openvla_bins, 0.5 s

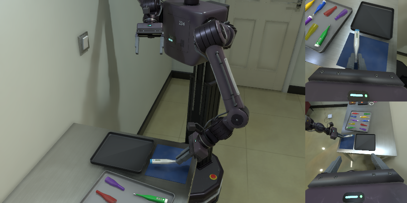R -15 -216 1202, -4 99 -16, -99 -3 12, 93. L 104 223 1078, -67 62 42, 6 -52 85, 9. Camera 817, 0 -85 -53

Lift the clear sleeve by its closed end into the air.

120 199 101 139 59 114 184 96 63 129 98 162 153 0
